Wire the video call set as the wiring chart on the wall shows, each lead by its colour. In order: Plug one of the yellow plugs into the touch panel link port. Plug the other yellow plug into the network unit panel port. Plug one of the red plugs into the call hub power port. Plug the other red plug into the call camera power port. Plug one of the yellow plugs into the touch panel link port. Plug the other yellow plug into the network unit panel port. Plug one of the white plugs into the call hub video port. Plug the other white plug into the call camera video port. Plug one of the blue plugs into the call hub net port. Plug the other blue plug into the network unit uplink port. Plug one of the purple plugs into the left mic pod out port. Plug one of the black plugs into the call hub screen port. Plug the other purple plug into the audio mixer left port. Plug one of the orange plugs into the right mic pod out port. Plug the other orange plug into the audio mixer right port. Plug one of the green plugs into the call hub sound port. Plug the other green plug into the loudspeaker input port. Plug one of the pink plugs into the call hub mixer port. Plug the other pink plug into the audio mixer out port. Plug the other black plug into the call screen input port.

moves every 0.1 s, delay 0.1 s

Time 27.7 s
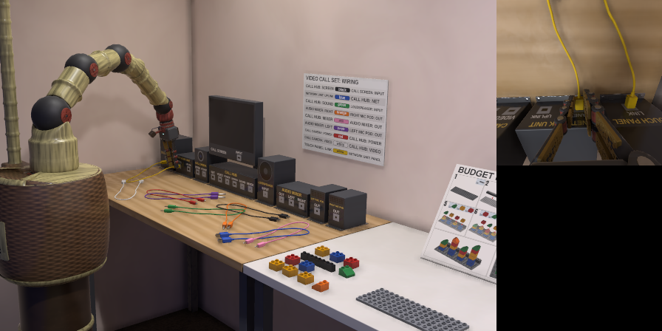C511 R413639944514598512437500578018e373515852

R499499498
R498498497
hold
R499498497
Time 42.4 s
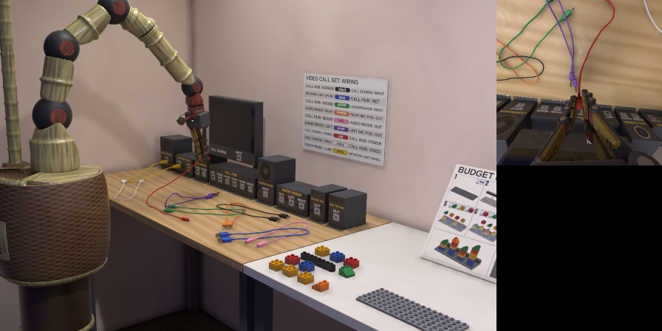C511 R456612849513598513428500570011e386472795

R511549525502508499500
R516540519501504499500
R517526514
R516514511
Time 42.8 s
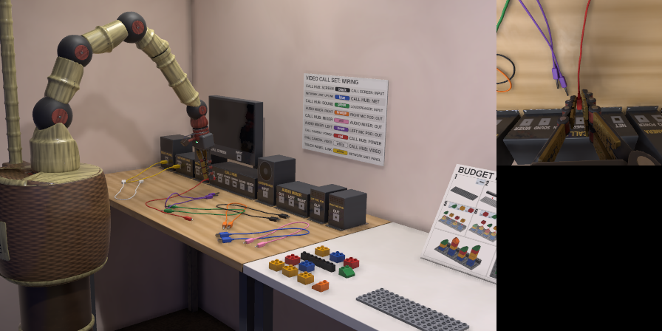C511 R460634861515598511438500578011e397487808

R514504509
R511500507
R507498504
R503498501
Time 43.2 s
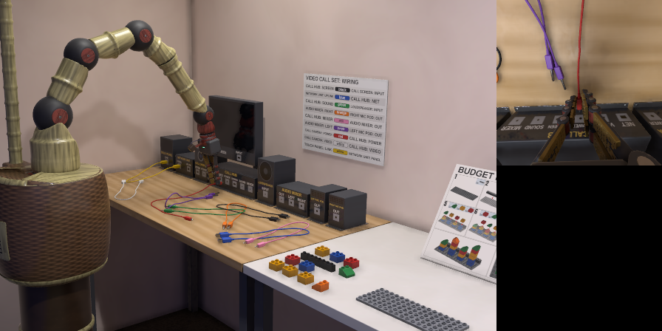C511 R466638866515598512438500578011e401493811

hold
hold
hold
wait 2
R504499504
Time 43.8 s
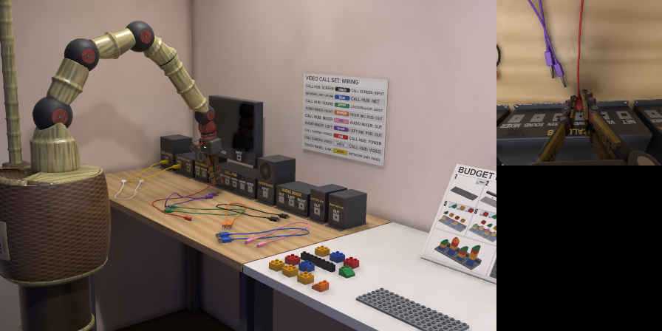C511 R467638866515598512438500578011e401494812

R509499508501499500500
R510498508
R507498505
hold
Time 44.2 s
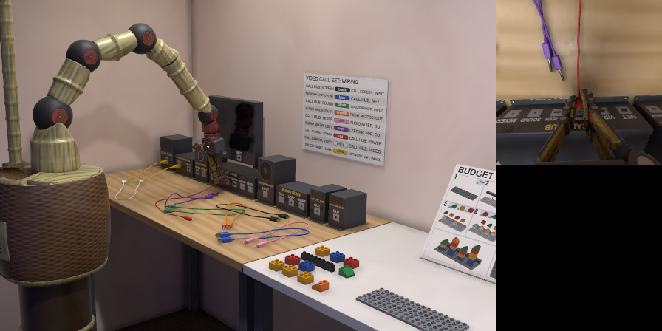C511 R470638869515598513437499578011e403495813

R503499502
hold
hold
R506499504
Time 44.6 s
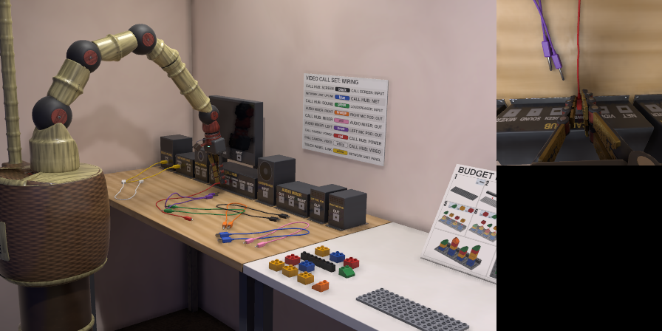C511 R471638869515598513437500578011e403496813

R509499506
hold
hold
R501499500
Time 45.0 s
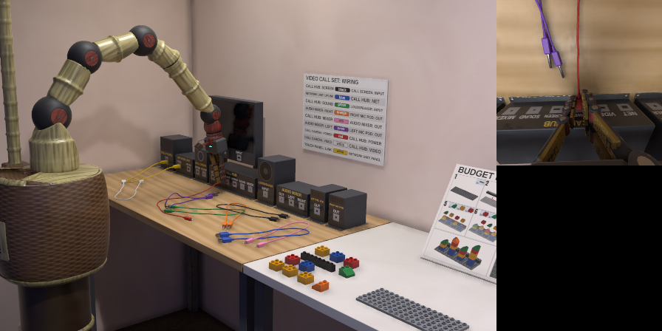C511 R472638870514598512437500578011e404497814

R498499498
hold
hold
hold
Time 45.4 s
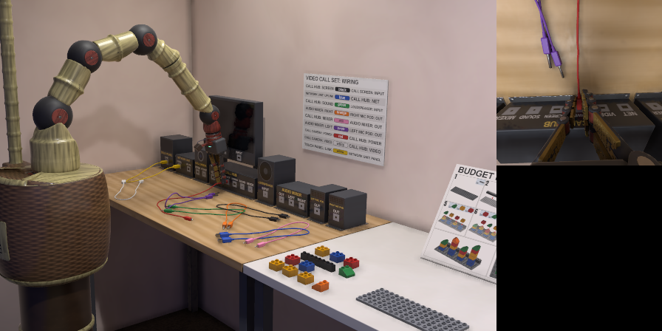C511 R472639870515598513437500578011e404496813

R500498499500500500514
Re509501506
Re509500507
hold
hold
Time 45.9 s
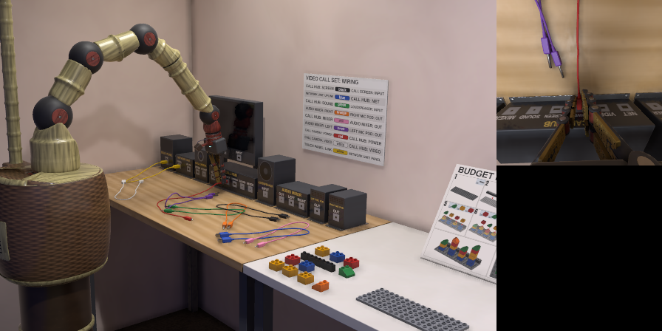C511 R472639870515598513437500578013e404496814

hold
R499496499
R496485497
R493472493500501500500
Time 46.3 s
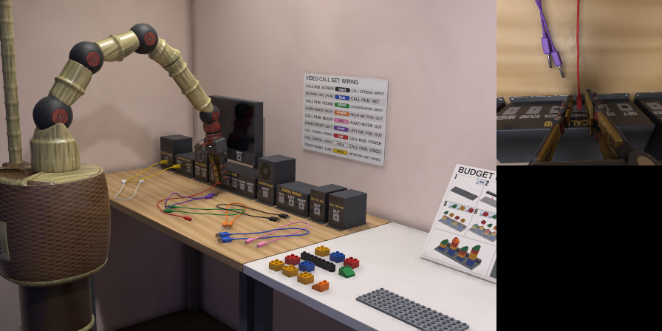C511 R472638870515598513437500578025e404495814

R491460487500503500500
R490456479500506501500
R489461467500513501500
R488472454500519501500
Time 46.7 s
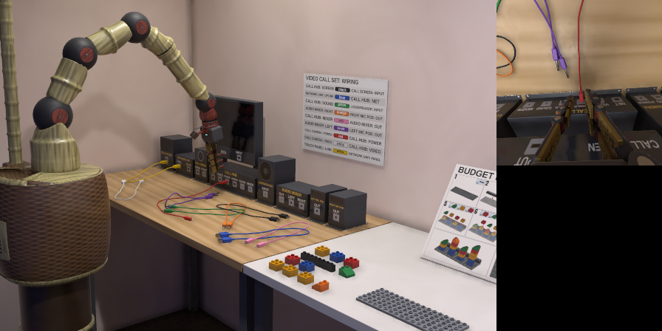C511 R468623865516598512441499581025e397484807

R486485445499522501500
R485494442499524501500
R484500440499525501500
R484500440499525500500
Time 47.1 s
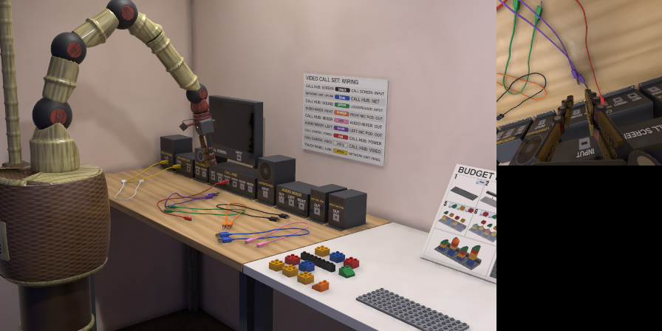C511 R462616843518598507469499595025e389473795

R484499440499525500500
R484499440499525501500e493490479
R484500439499525501500e494491480
R485500440499525500500e493493480
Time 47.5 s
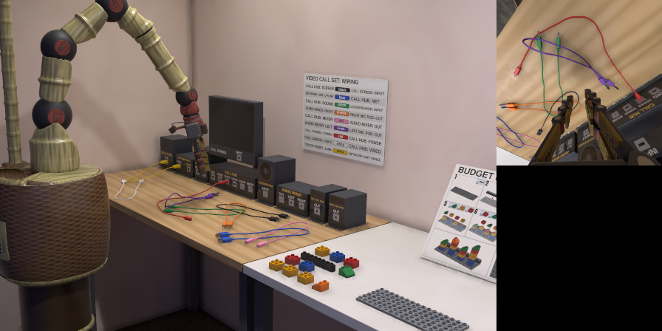C511 R456616817519598500506499600025e384468785

R484501440499525501500e492496480
R484502440499525501500e494498480
R486513444499523500500e504503484
R487525450499521500503
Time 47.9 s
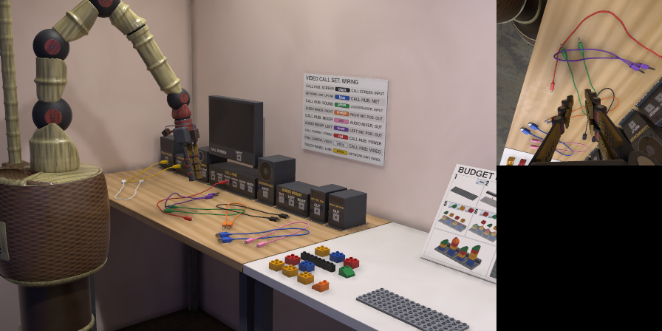C511 R450617792518598493541499591025e379464774

R489534461499517501503
R493535472499512500503
R495529482499508500503
R495519488499505500500
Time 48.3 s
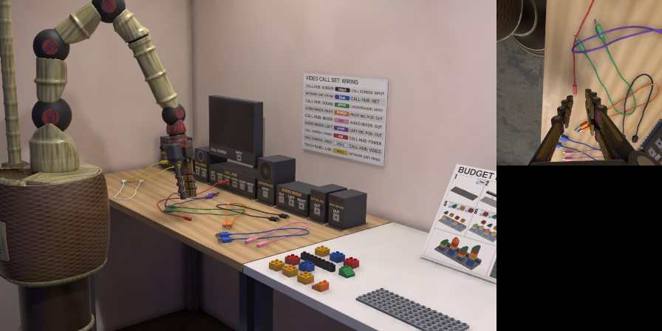C511 R446630775515598489563499578028e387470770

R497510494
R498503498
hold
R499499500
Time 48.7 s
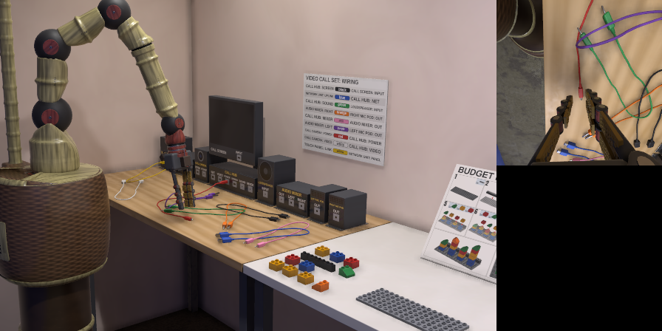C511 R445636771514598488566500575028e390475770

hold
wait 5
R498498500
hold
hold
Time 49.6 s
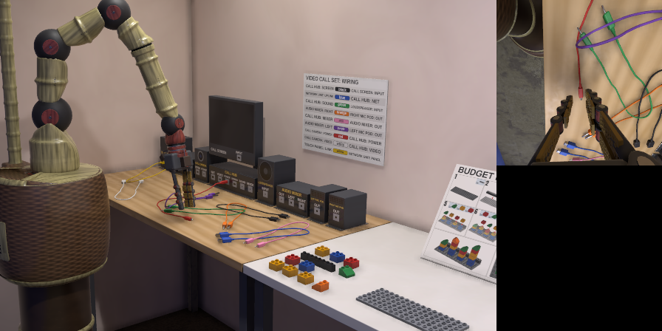C511 R445636771514598487566500575028e390475770

hold
R498512503500499500492
R498523506500498499500
R498524504500498499500
R499517502
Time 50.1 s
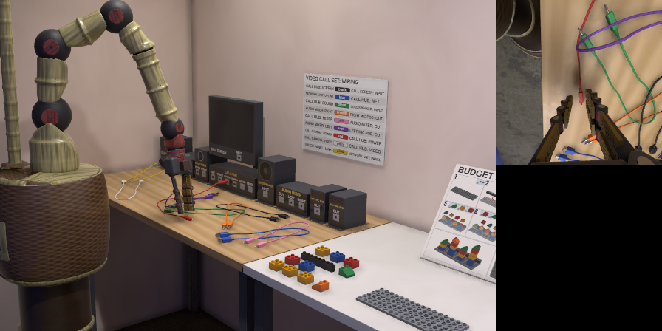C511 R444642773514598487565500576028e392479771

R498508500
hold
hold
R498501500499500501473
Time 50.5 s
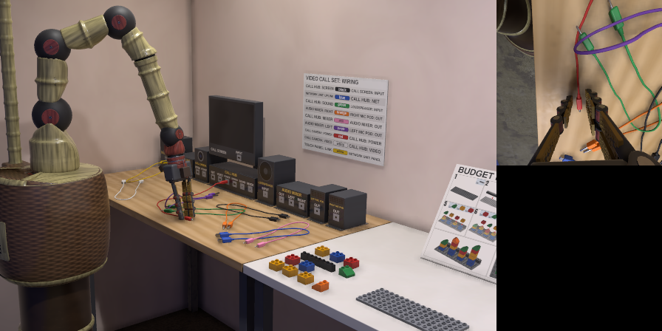C511 R445646773516598488565499576027e393482772

hold
R498500499
hold
hold
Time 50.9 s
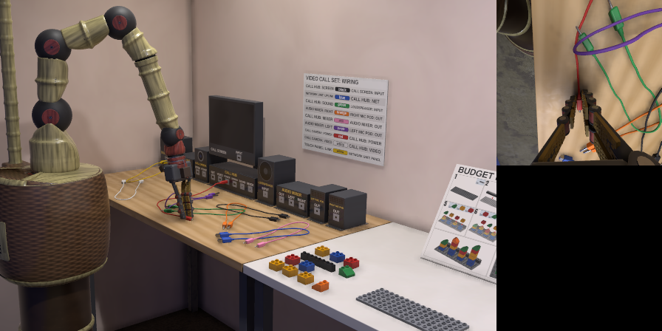C511 R445646773515598488565500576011e393483772

hold
R498497499
R498484499
R499468501500499500500
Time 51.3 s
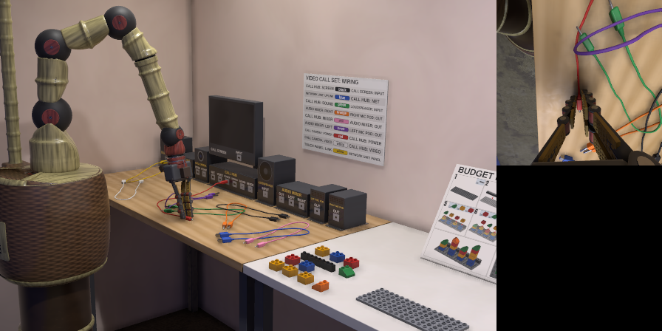C511 R444646773515598488565500576010e393482772

R494454507500495500500
R488447513500491500500
R484443519500488500500
R481444525500487501500
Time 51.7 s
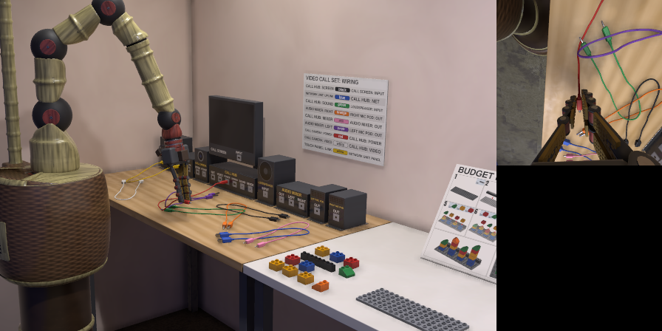C511 R442629776516598489559499581010e382469771

R480448533500486501500
R480454540500485501500
R480464548500485501500
R479473554500485502500
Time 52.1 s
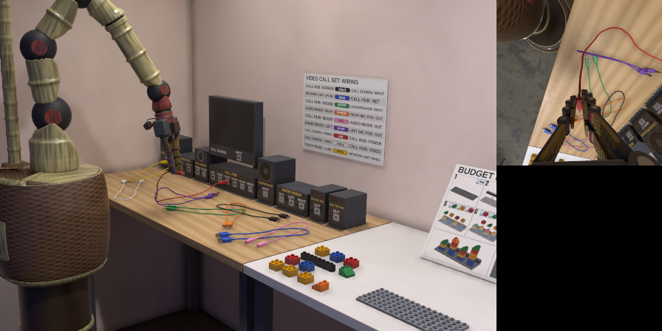C511 R434607789519598492541500591010e361457769

R480478557501486502500
R481481559502486501500
R481483559501486501500
R481485559501486501500
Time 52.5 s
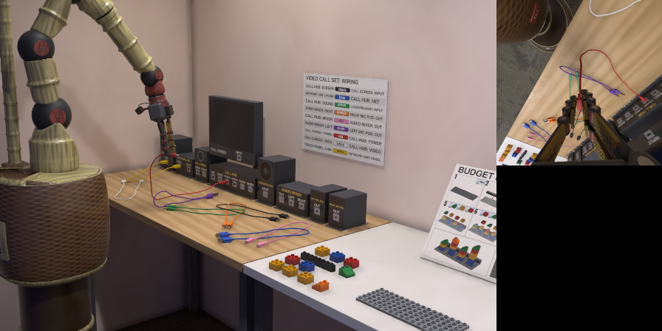C511 R425597813520598495521501598010e354454772

R482489560502486501500
R483495561502484501500
R484501561501483501500
R485507561501482501500
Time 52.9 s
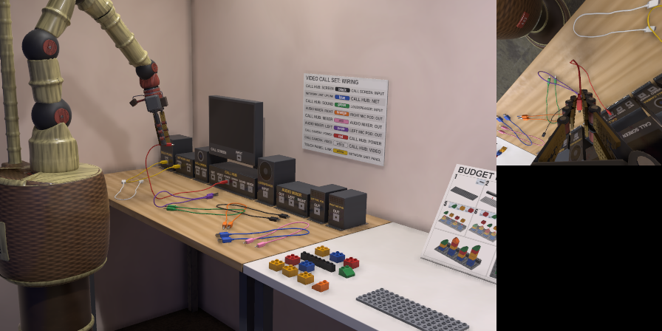C511 R417593839520598499499501600010e354455780

R490515560502481501500
R495521557502481501500
R504529552501481500500
R513534547502481500500
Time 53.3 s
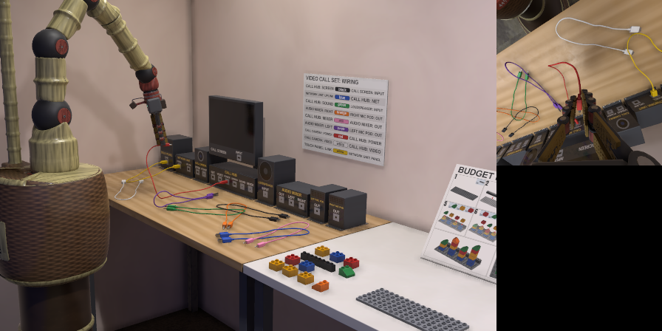C511 R412599865519598504472502596010e360461796

R522540540502483500500
R529542534502484500500
R531543529502486499500
R531542527502488499500
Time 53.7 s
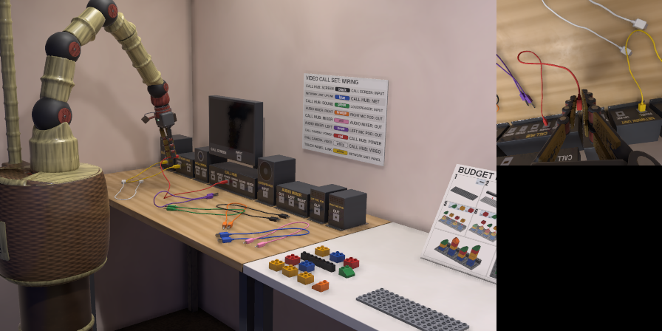C511 R421617884516598508449501586010e372474815

R528540523501492499500
R525536519501496499500
R521525515
R518513512
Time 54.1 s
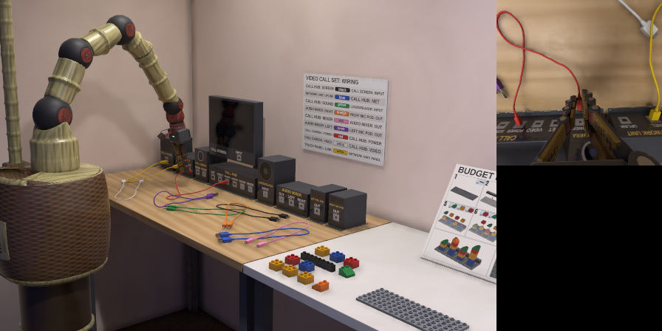C511 R433635895515598510439501579010e383490827

R515504509
R511501507
R507499504
R503498502
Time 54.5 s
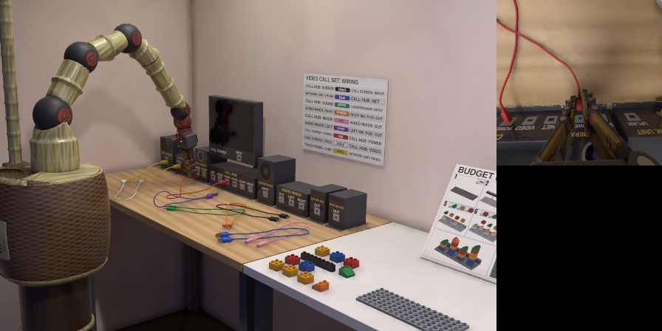C511 R439639900515598511438500579010e387496831

hold
hold
hold
hold
hold
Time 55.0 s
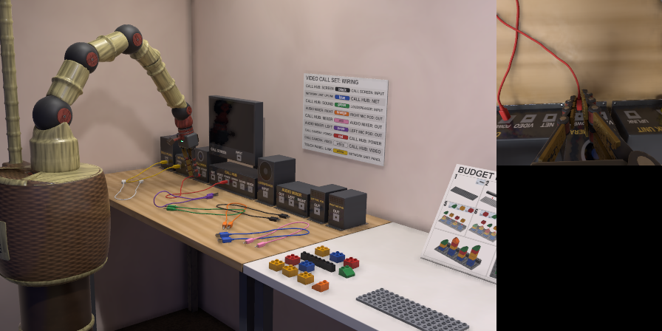C511 R440639901515598512438500579010e388496831

R501498498
R501498497
hold
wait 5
R504497502500498501500
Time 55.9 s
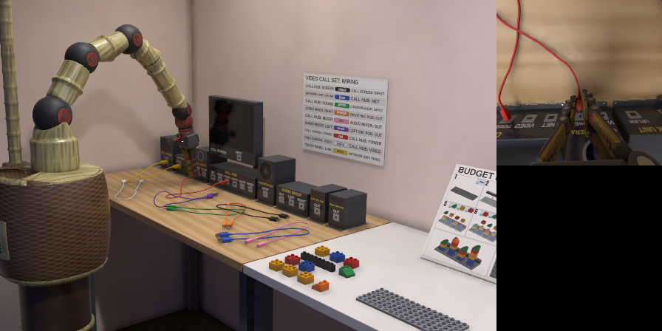C511 R441639901515598512438500579010e388496831

R508496505499497501500
R509497505
R507498504
hold
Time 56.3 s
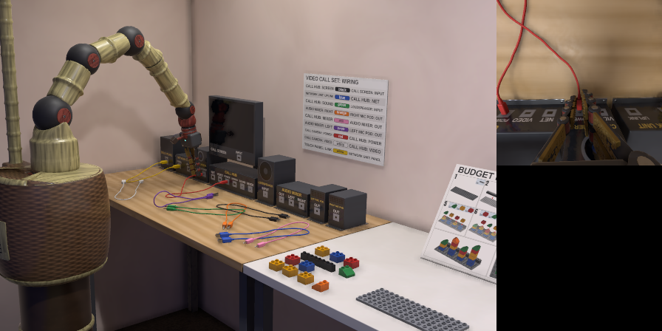C511 R443638903514598511436501577010e389498832

R503498502
R503498501
R503498501
R503498501
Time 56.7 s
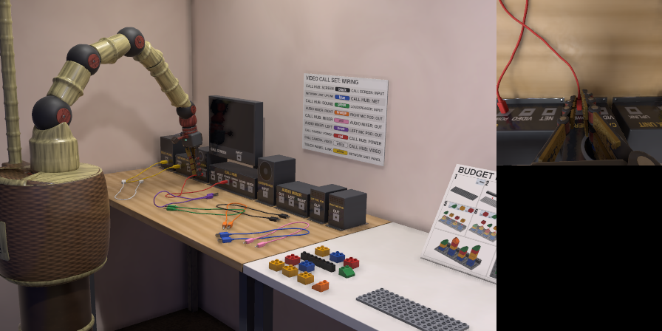C511 R443638903514599510436501577010e390499832

R506498503
R509498506
hold
hold
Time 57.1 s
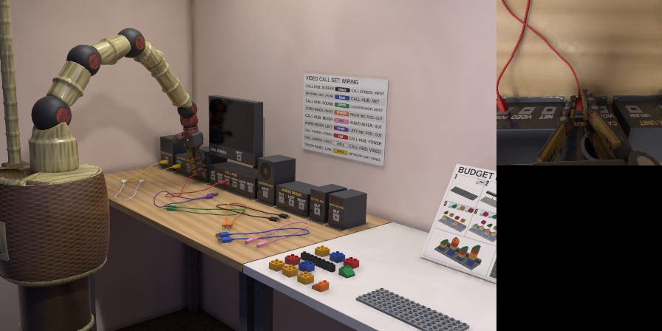C511 R445638904513599510436501577010e390500833

R502498500
R499498498
R498498497
hold
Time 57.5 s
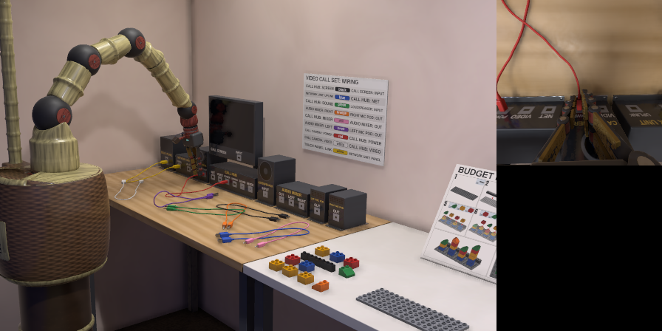C511 R445638904514598511436501577010e390499832

hold
R499497498
R500497499500500500514
hold
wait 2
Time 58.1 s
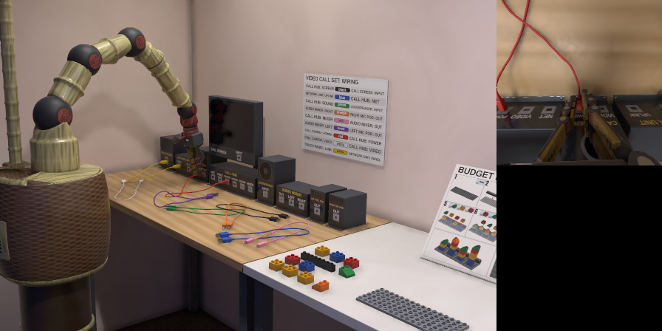C511 R445638904514598511436501577010e390499832

hold
R500498499
hold
hold
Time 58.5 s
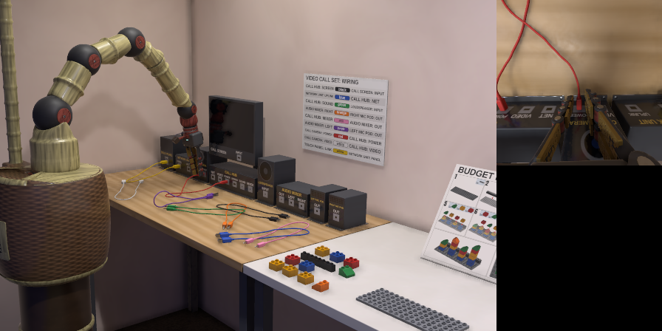C511 R445638904514598511436501577025e390499832

R500496498
R496485495
R492471493
R486459493500497500500
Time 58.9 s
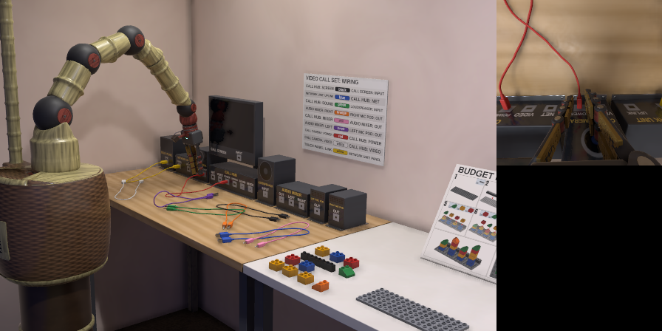C511 R443633903514598511436501577025e388494830

R479456494500493500503
R466462497500487500500
R453472498500480500505
R444485499500476500500
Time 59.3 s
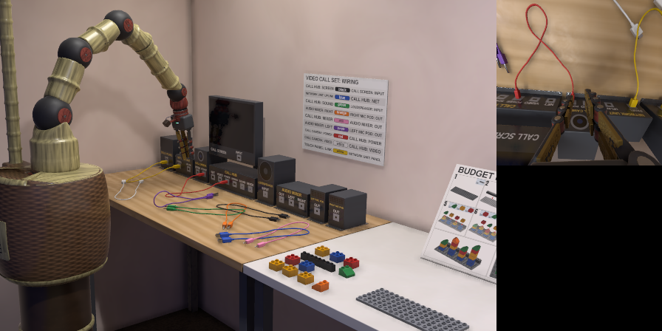C511 R432618901513598514425501567025e381484824

R440494499500475501508
R439500498499474501500
R441503498500473501500
R444513498500475501500
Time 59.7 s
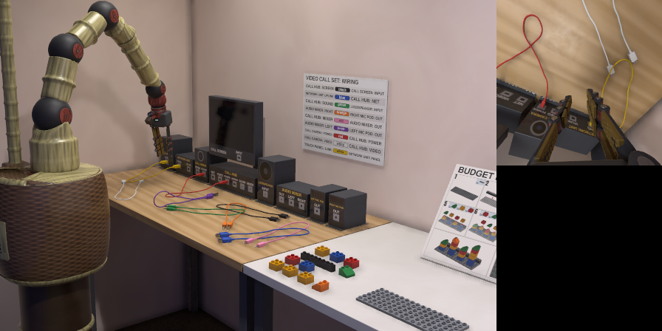C511 R406616901507598518406501534033e369476820

R449525498500478501500
R460534499500483501500
R472536498500488501500
R482529498500492501500
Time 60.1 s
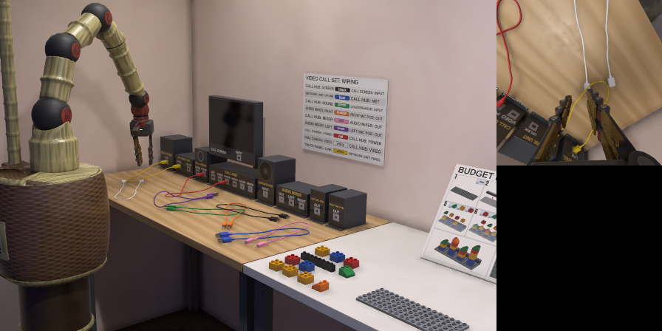C511 R387628900502598519400501505033e362478823

R488519498501494501500
R493509498
R498503498
R500499499500500500500
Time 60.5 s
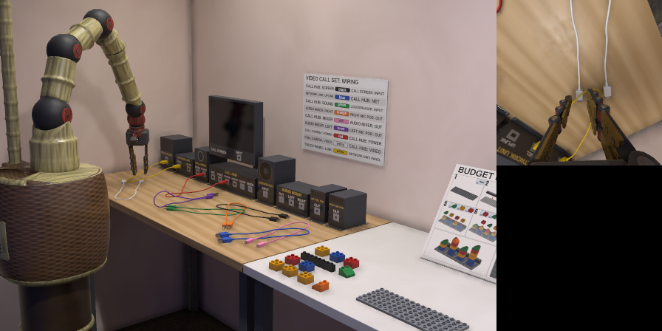C511 R382636900500598519400500498033e362483828

R500499499
hold
hold
R499511500500501500495
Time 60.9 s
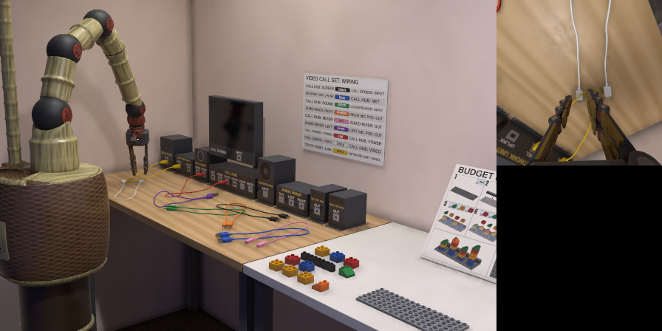C511 R382636900500598519400500498033e362483828

R499523502500502500500
R499525502500502500500
R500517501
R500508498
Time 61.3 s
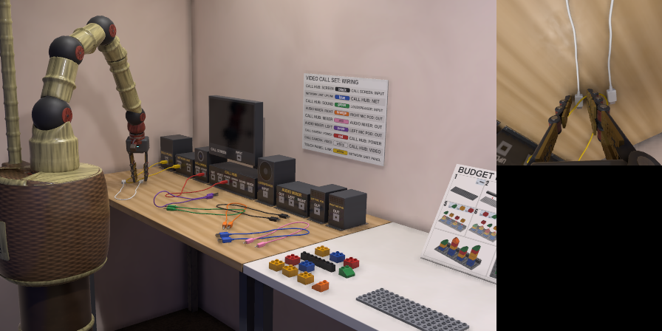C511 R382645901500598519400500501032e363489833

R500502497501500500470
hold
hold
hold
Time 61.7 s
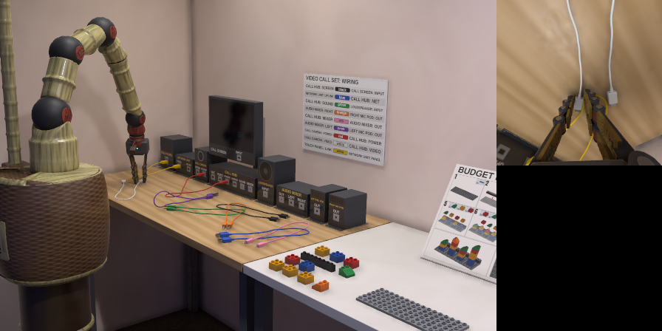C511 R382646901500598520400499501021e364490833

hold
hold
R500497498
R500484498
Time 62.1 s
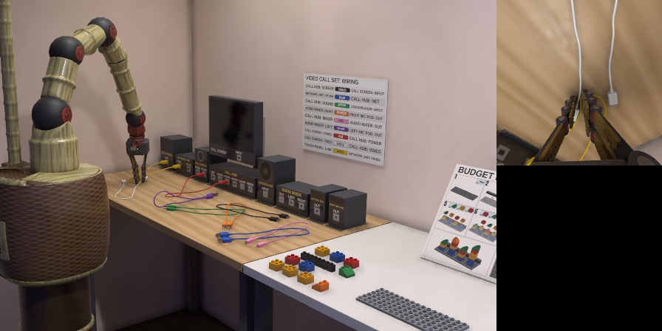C511 R382646901500598519400499501005e364490833

R501466497500501499500
R501449493500506499500
R501440486500512500500
R502433482500516500500
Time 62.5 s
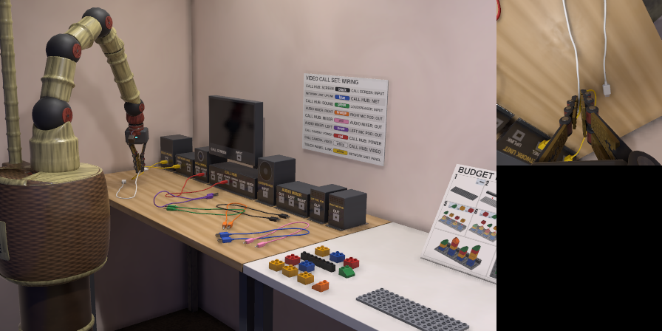C511 R382631899502598520400500507005e361481827

R501432478499519501500
R499430475498521502500
R497428472498522501500
R501425481499524500500
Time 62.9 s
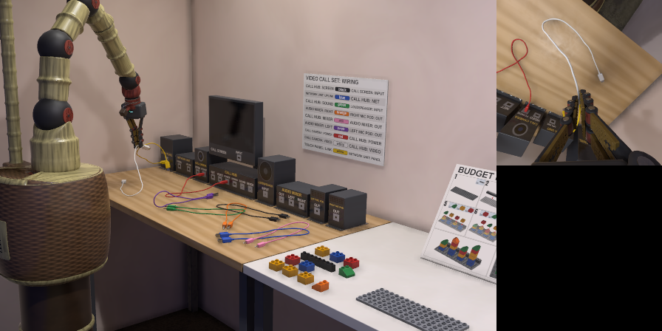C511 R383601891507598520407500536003e354464807

R503429485498525501500
R503429487498527502500
R502425483498529501500
R500423485500530500500
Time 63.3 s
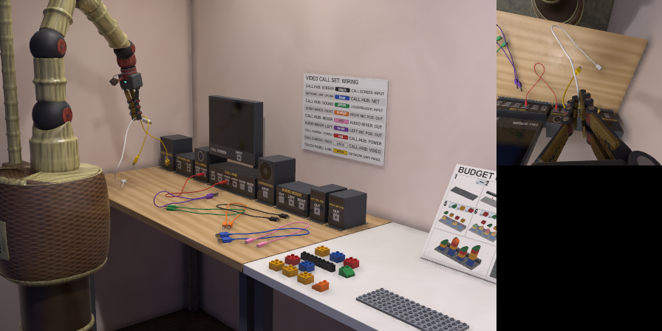C511 R384571885513598514427499569003e347454788

R500427488499530500500
R501429492499528501500
R502431494499525501500
R501435493499519500500
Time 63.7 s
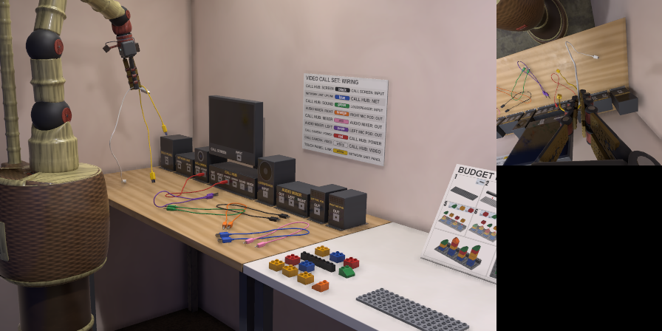C511 R384540881518598508462499593003e343450778

R500439494499513500500
R500443496500507500500
R500446498
R500449498499501500500
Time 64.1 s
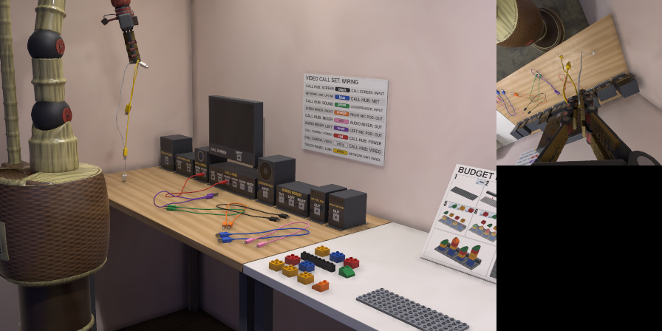C511 R385515879519598505478499598003e342448775

R500453498
R500463499
R499472499
R495478498500502500500
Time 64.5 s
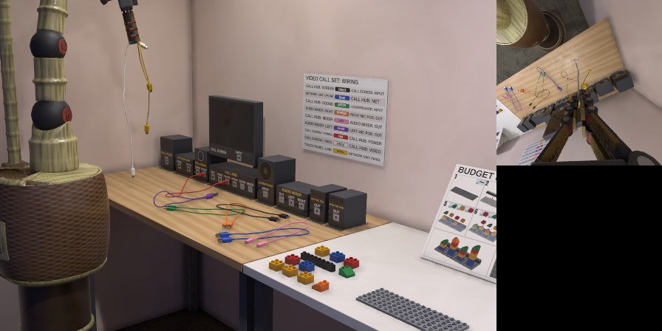C511 R385497879519598504479500598003e343448777

R489481498500505500500
R481486498500509500500
R477490498500511500500
R482493499500509501500
